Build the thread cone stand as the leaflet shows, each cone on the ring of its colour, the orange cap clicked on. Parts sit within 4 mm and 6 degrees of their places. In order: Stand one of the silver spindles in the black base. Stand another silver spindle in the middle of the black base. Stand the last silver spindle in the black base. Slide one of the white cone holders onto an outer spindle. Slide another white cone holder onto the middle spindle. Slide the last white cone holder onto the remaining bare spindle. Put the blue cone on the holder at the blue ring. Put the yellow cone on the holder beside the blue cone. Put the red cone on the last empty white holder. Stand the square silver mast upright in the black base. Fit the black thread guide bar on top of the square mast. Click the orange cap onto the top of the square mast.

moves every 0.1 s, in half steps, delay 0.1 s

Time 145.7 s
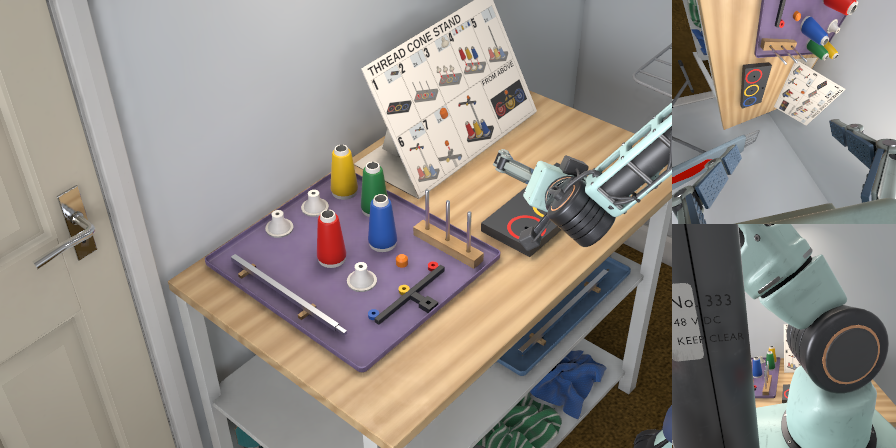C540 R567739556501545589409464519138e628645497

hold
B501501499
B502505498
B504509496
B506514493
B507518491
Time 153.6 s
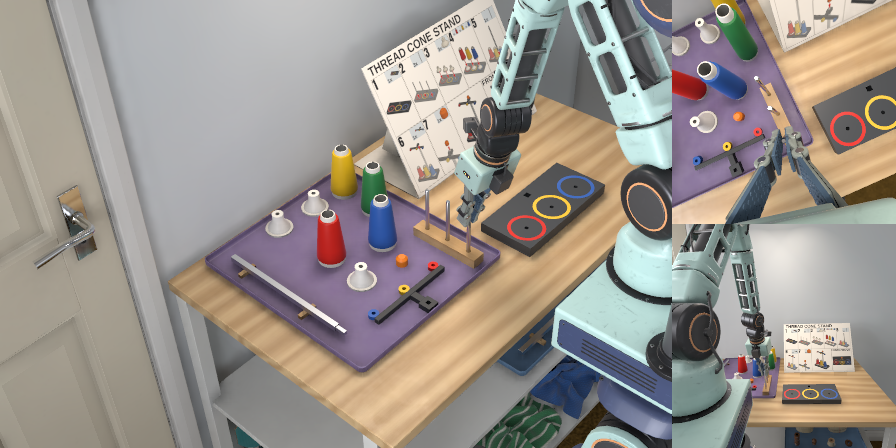C540 R541792598483595525582500557007e572643557

R498478499
R503456502
R526442518500508500500
R552444538500518500500
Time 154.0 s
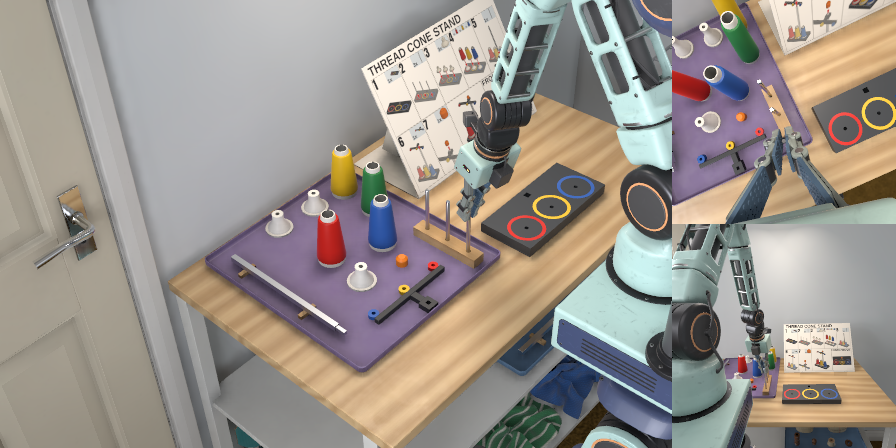C540 R542786598483595525582500557007e575638551

R569458552500522500500
R580476560500522500500
R584486564500524500500
R584490564500524500500
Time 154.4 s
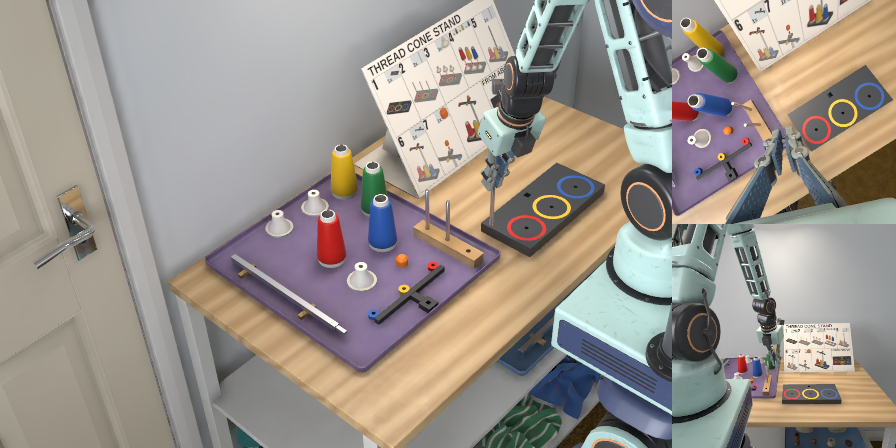C540 R558778610487595527591501542007e584635550

R583494563501524498500e517508521
R584498564501524498500e513512526
R584502564501522498500e516514531
R587504564501524498500e520518536
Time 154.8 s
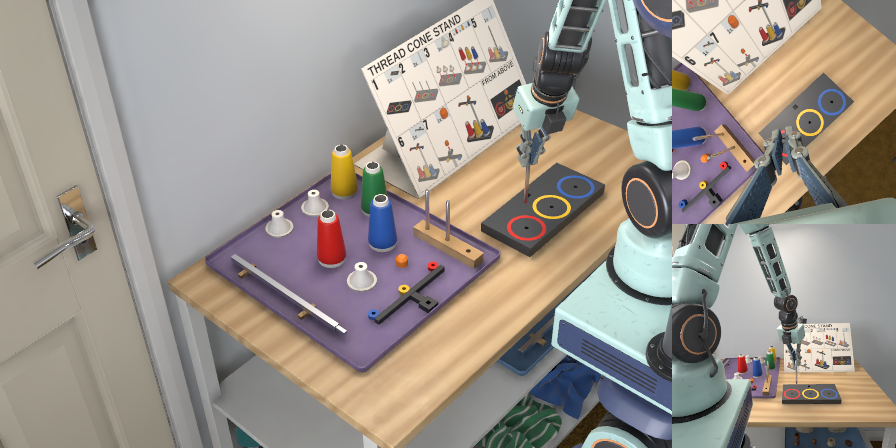C540 R577777625492595529597500525007e588637556

R587508564501524498500e520522539
R581512559500522500500e518526542
R570520553502520501500
R555524541503516500500
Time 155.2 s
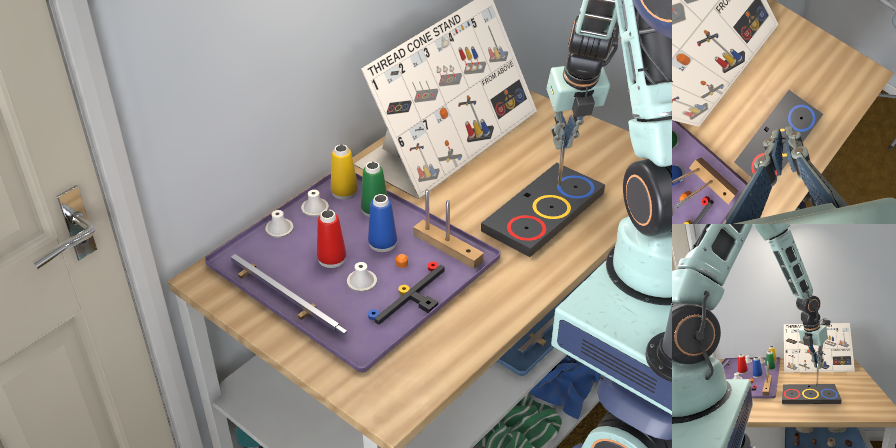C540 R595779638497595530600501508007e593643566

R530524524501510498500
R511522509501506498500
R502516501
R500508500
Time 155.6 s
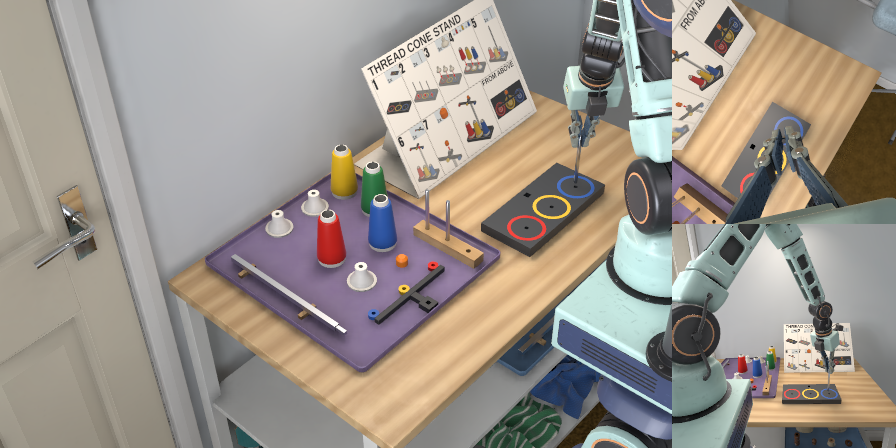C540 R601784643499595530600500501007e594646570

R500504500
R500502500
hold
hold
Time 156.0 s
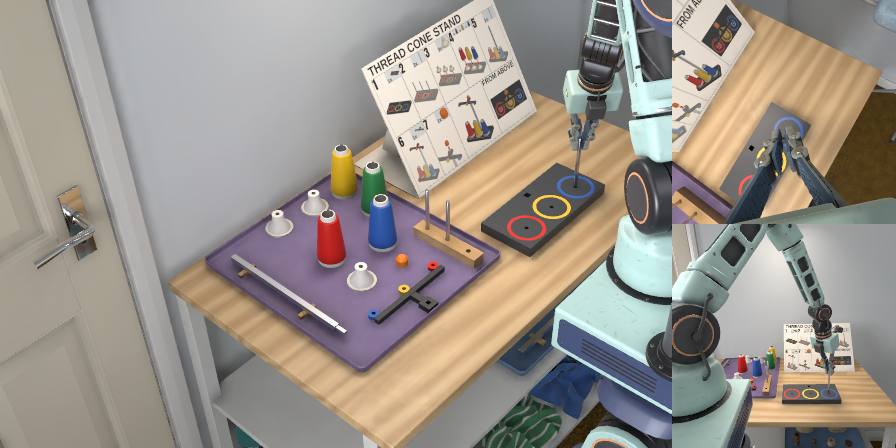C540 R601785643500595531600500501007e594647571

hold
R502502501
R503504505499500502500
R505506507
R503506502
R500508500
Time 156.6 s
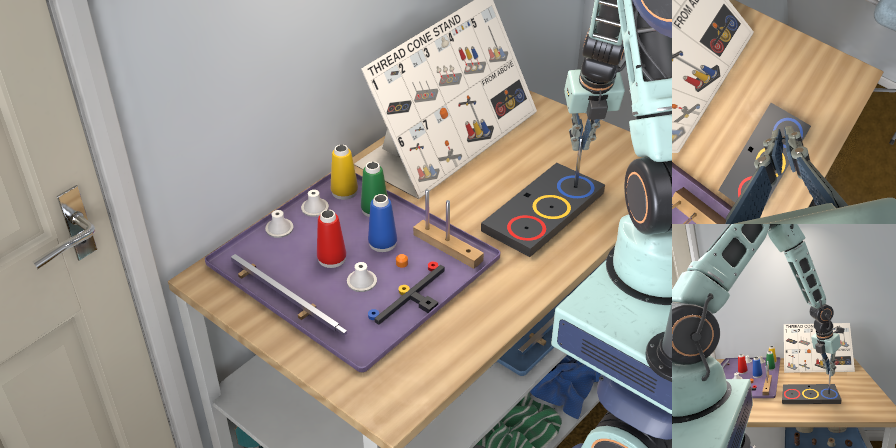C540 R602786644499595530600501501007e596648572

R500510500
R500510500
R500510500
R501510498
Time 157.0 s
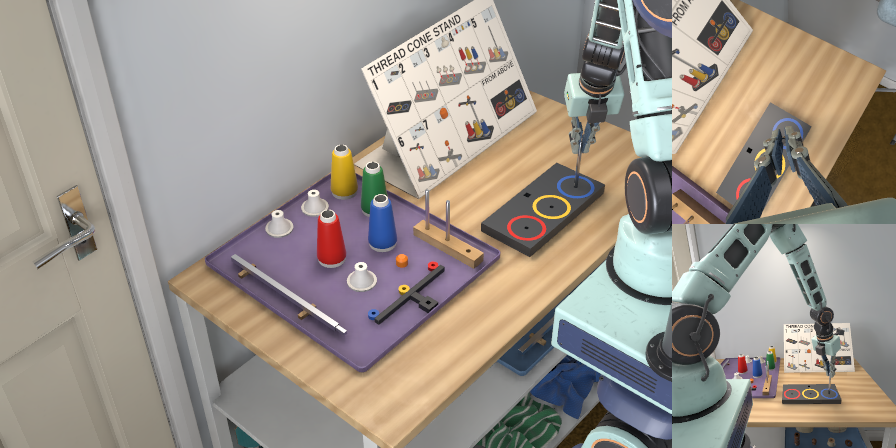C540 R602788644499595530600501501007e596649573

R500512500
R500512500
R500510500
R500510500
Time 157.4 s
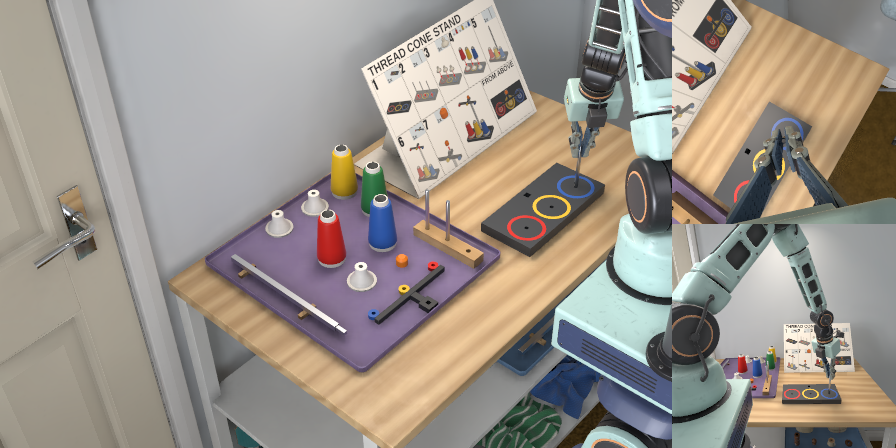C540 R602791644499595530600501501007e597650575

R500508500
hold
hold
R498504499500500500517
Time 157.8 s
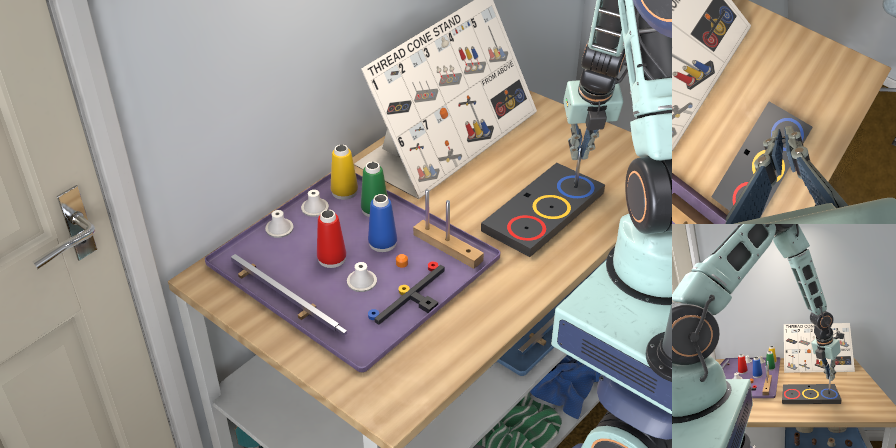C540 R602792644499595530600501501007e597651575

hold
R500502500
hold
hold
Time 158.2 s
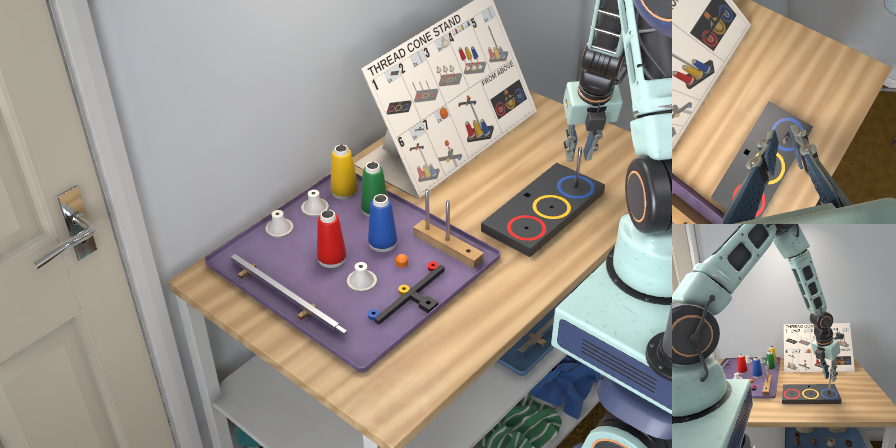C540 R602792644499595530600501501024e597651576

hold
hold
hold
hold
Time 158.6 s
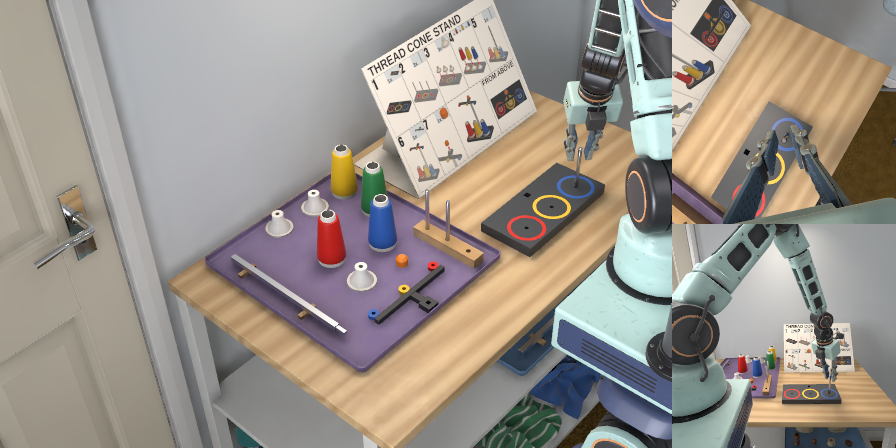C540 R602792644499595530600501501024e597651575

R500480500
R497458498500500500503
R477442487500494500500
R456442475500486500500
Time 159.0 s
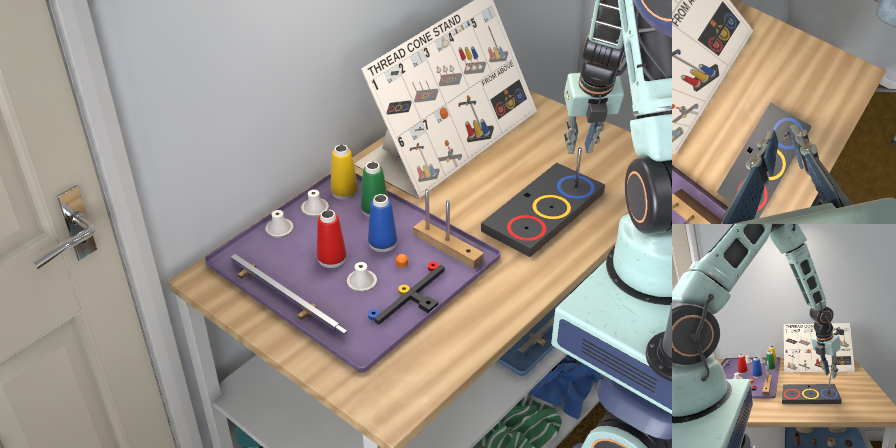C540 R600784643498595530600501503027e595646570

R435454466500482500500
R421470458500480500500
R415482456500478500500
R415486456500478500500
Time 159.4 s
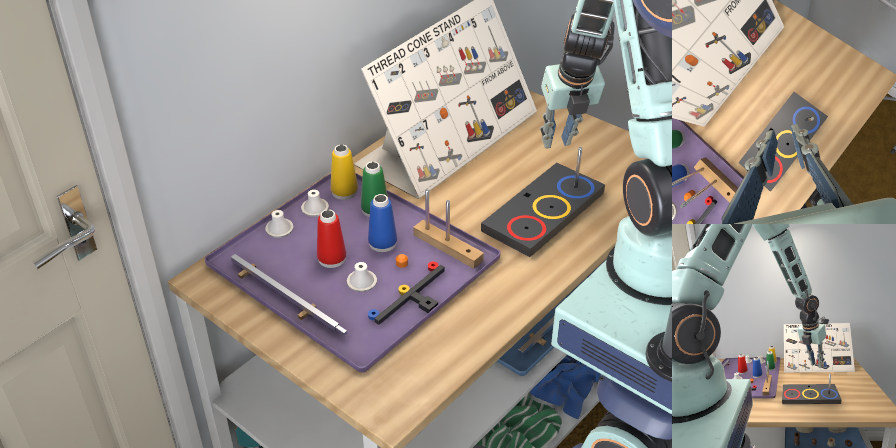C540 R583776634494595531598501518027e589639560

R415490456500480500500
R414492458500480500500
R412494456500478500500
R413498455500478500500
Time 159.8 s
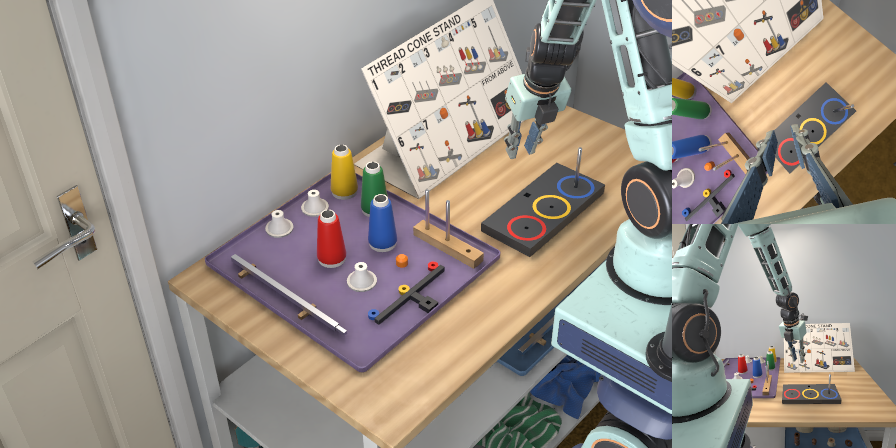C540 R564774624489595530594500534027e583636553

R413500455499480502500
R411502455499478502500
R413506455500478500500
R419510457502480501500
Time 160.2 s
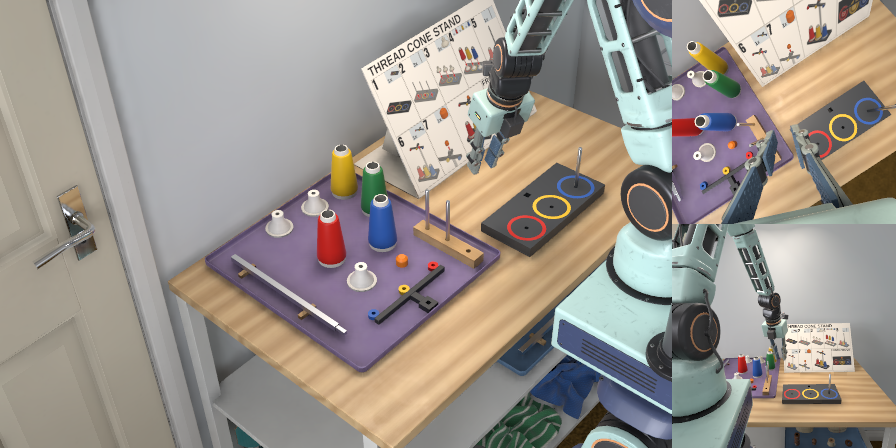C540 R545775614485595528587500549027e576636548

R430514463502482501500
R448518472500486500500
R467518484499490502500
R479514491499494502500
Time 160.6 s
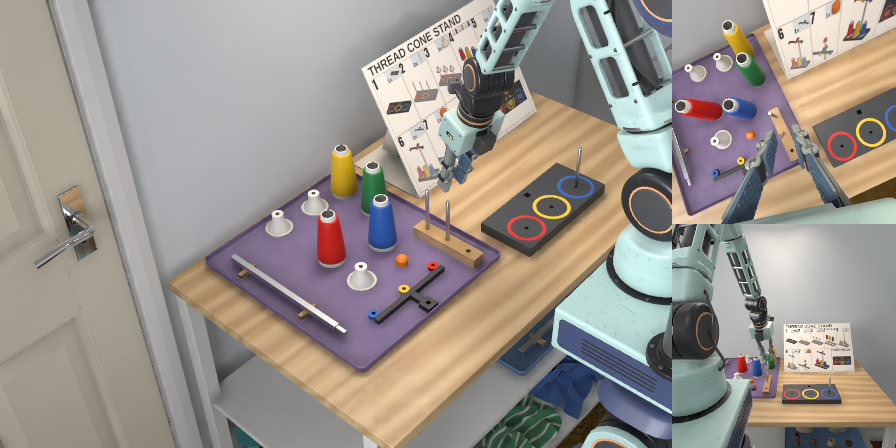C540 R533779607482595526582500558027e570638548

R492508497
R498506499500498500500
hold
hold
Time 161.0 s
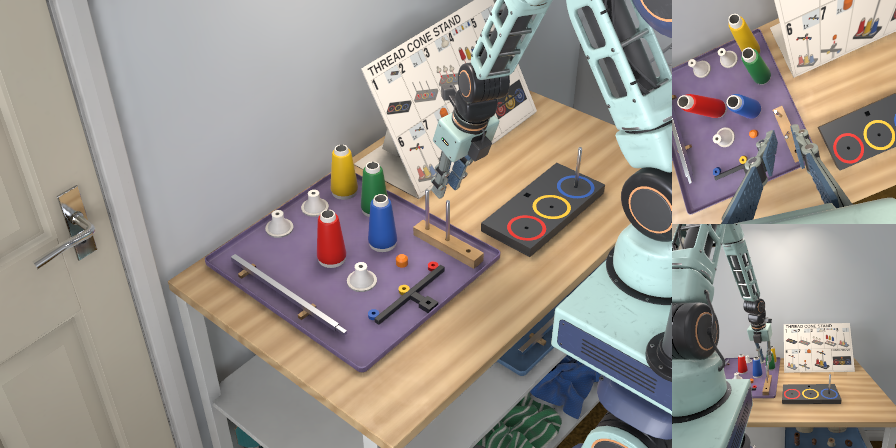C540 R532780607481595526581500559027e570639549

hold
R500522500
R502544501
R502552501
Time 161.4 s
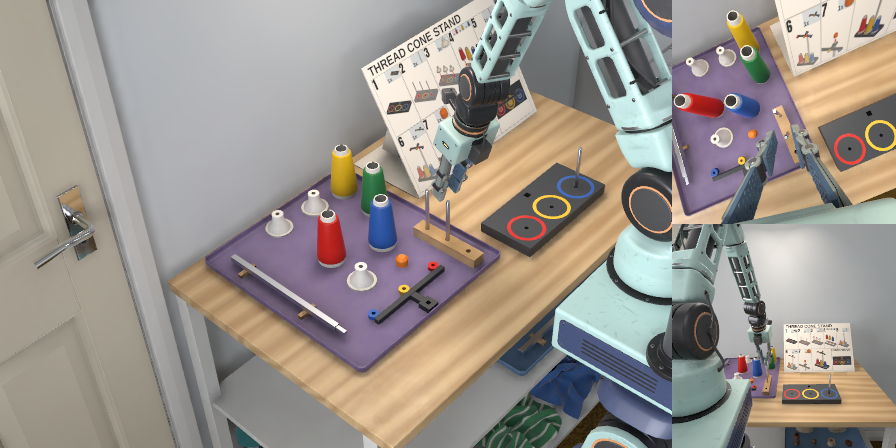C540 R532785607481595526581500559027e569642553

R500546500
R498532499
R499514502502500501473
R500506500
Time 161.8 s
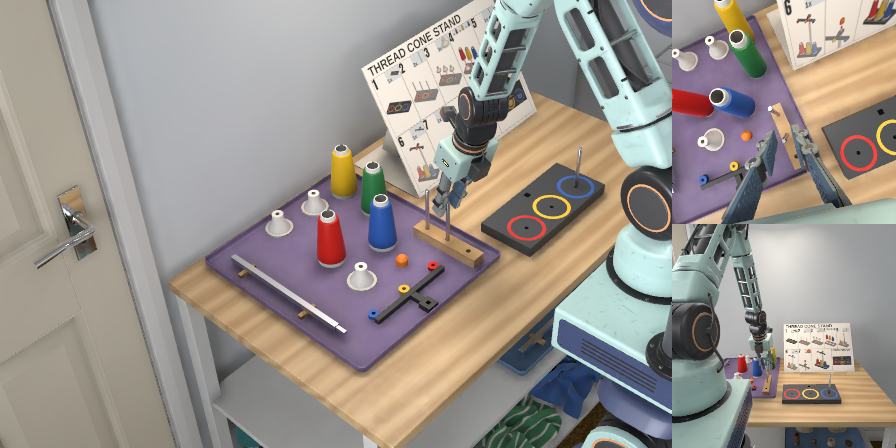C540 R532792607481595526581500559027e567646559

hold
R500502500
hold
hold
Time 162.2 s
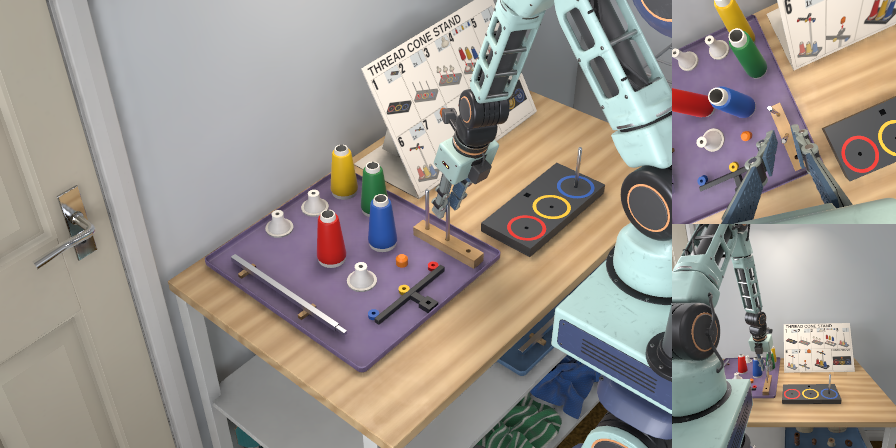C540 R532793607481595526581500559024e567646559

hold
hold
hold
R502480501
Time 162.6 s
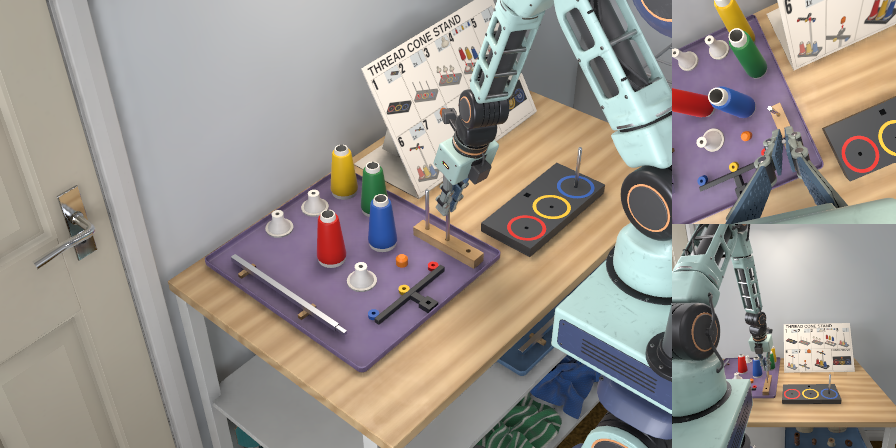C540 R532793607481595526581500559007e567646559

R506458502
R528444509500508500500
R554444519500516500500
R573460527500520500500
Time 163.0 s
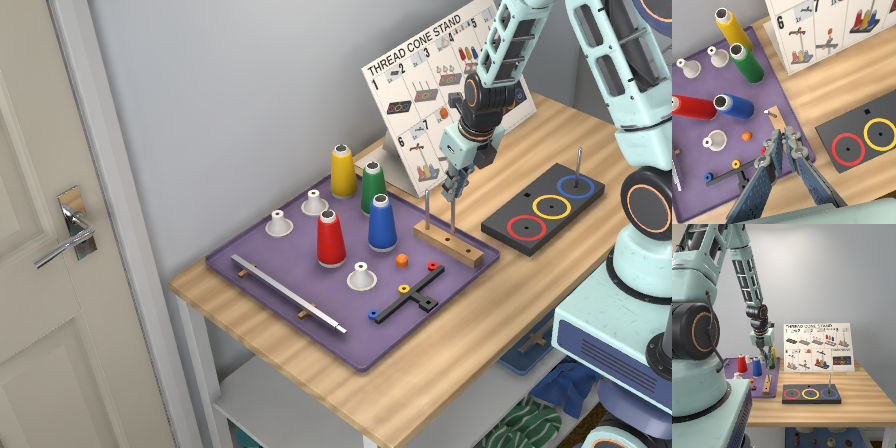C540 R538782609482595527584500554007e573639552

R585478534500524500500
R591488536498524499500
R594492536498524499500
R594496536500524500500
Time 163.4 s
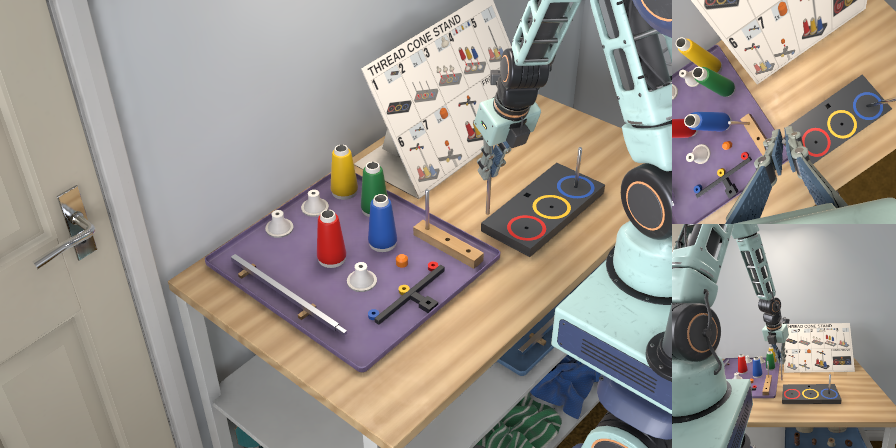C540 R558778617487595529592501538007e582637553

R594500536501524498500
R591506536501522498500
R590510535500522500500
R576516529500520500500
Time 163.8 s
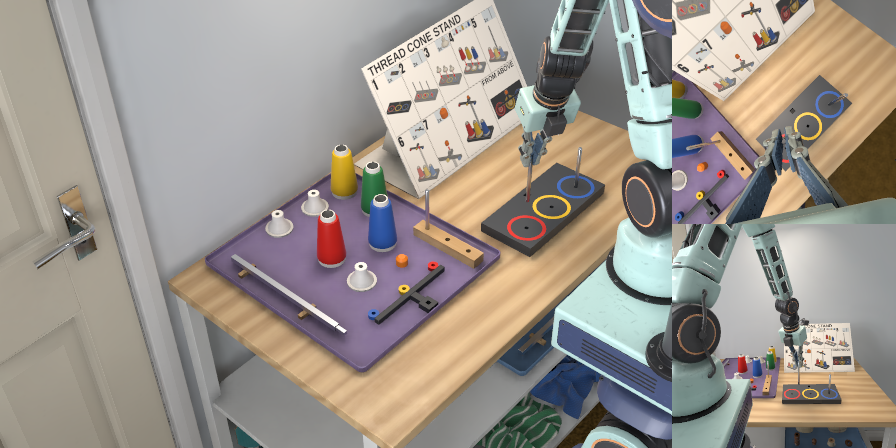C540 R578779625492595531598501522007e590638558

R559520521501516498500
R534522512501510498500
R513522506500506500500
R503516502
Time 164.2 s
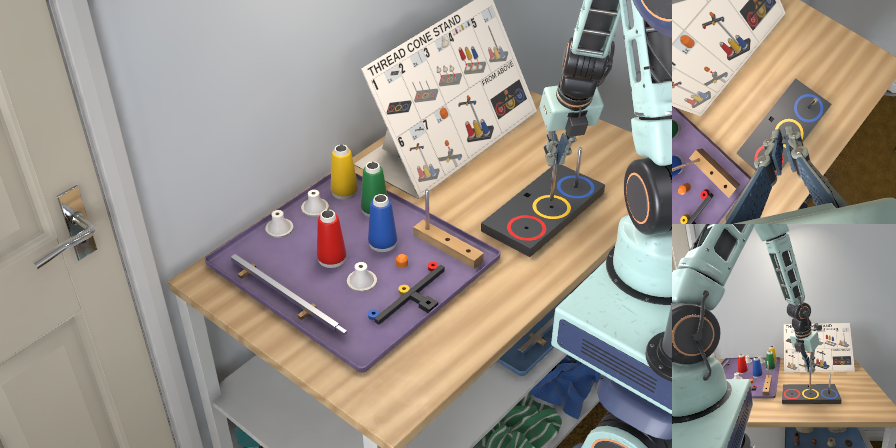C540 R587784628495595532599501513007e594641563

R500508500
R498504499
hold
hold
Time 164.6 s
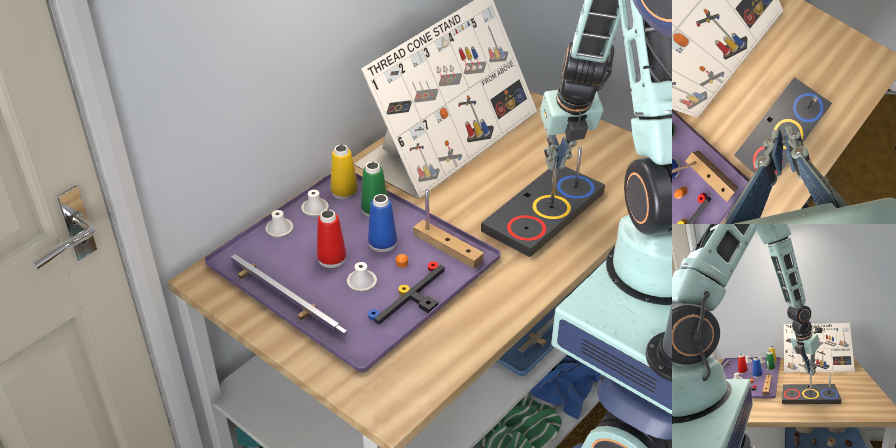C540 R587785629495595532599501513007e594642564

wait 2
R500502500
R501504498501500498500
R501506498
R498506499
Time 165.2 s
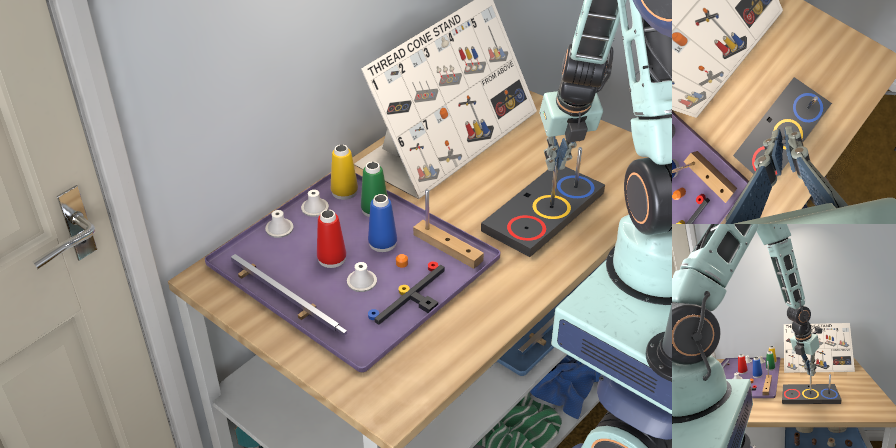C540 R587786628496595532599500513007e594642565

R498508499
R500510500
R500510500
R500510500
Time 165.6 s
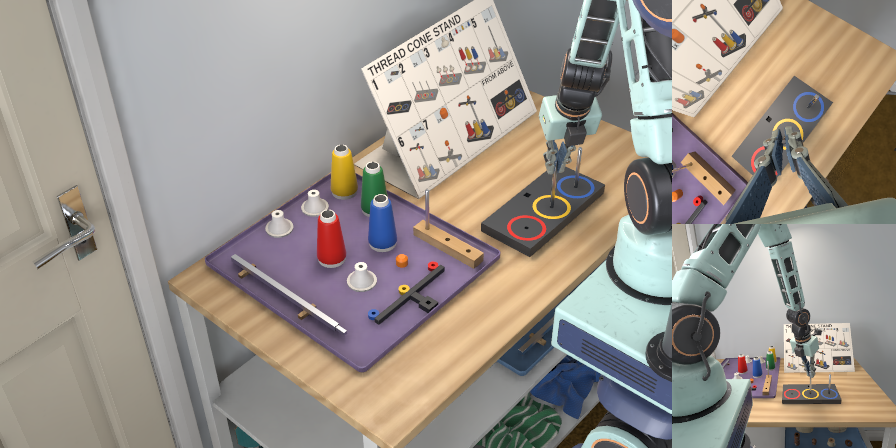C540 R587788628496595532599500513007e594643566

R500512500
R500512500
R500510500
R500510500
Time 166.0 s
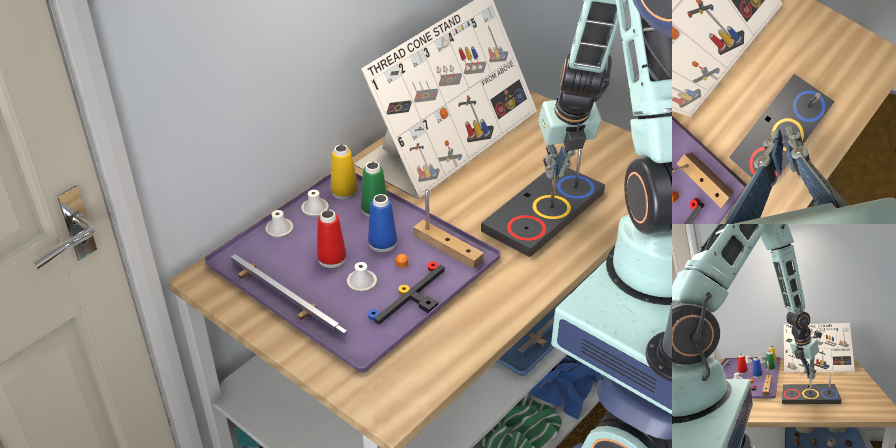C540 R587791628496595532599500513007e594645569

R500510500
R500506500
R500502500
hold
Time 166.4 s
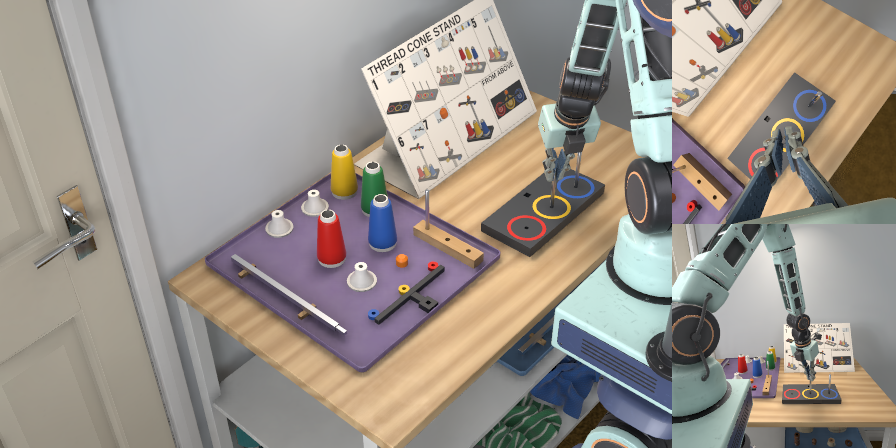C540 R587792628496595532599500513007e595646570

hold
R500500500500500500517
hold
hold
hold
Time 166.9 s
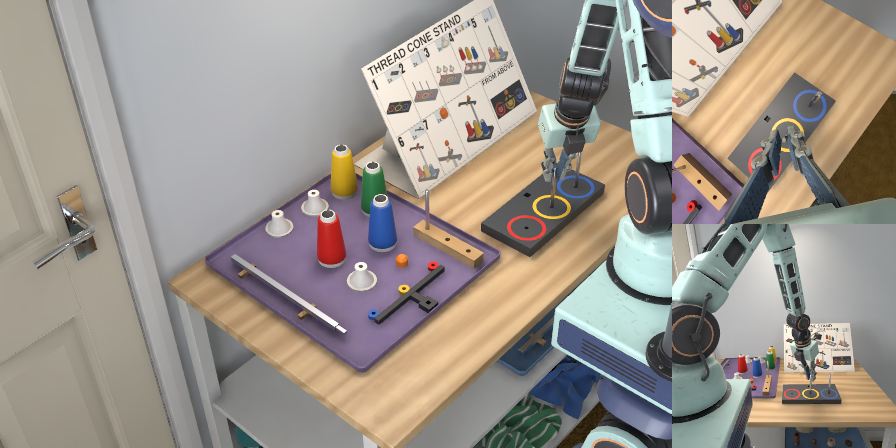C540 R587792628496595532599500513023e595646570

hold
hold
hold
hold
